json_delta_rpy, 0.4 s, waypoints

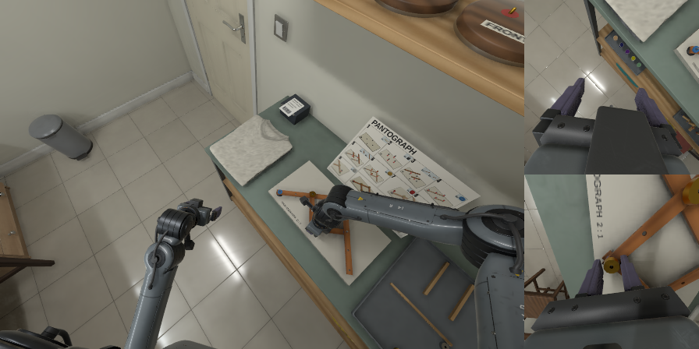R 413 -151 55, 0 0 -100, 88 -47 0, 33. L 369 260 157, 47 2 -88, 1 -100 -2, 94. Base. Camera 220 14 860, 42 10 -90, 23 -97 0

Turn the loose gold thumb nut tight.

{"right": {"position": {"x": 0.4, "y": 0.5, "z": 0.2}, "rotation": {"roll": 0.0, "pitch": 0.0, "yaw": 50.1}}, "left": {"position": {"x": 0.0, "y": 0.2, "z": 0.1}}, "base": {"forward": -0.1, "left": -0.1, "turn_left": 0.0}}
